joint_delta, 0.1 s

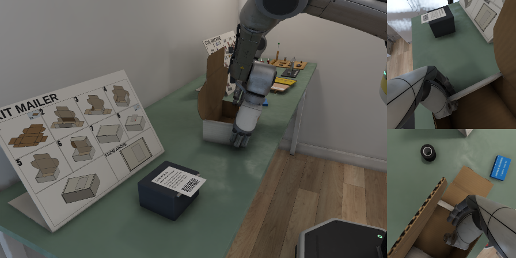R joints 94 57 -112 96 -64 38 -43, 605 -91 878, 13 83 -54, -2 -54 -84, 27, tips 15 29 134, 25 72 136, 6 72 135, -11 73 131. L joints 105 39 -124 103 -93 51 -2, 558 112 817, 23 -45 -86, -3 -89 45, 9, tips 17 -38 132, 23 -61 133, 7 -65 133, -12 -65 131. Torso joints 661. Base. Camera 405 978 1282, 30 -84 -45, -94 -33 0

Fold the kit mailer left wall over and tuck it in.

R477498505492505492476513t500500500i505525500m500500500r496522502 L506475497487509530498491t504466485i499515494m499511497r500503499 T499 B500500500
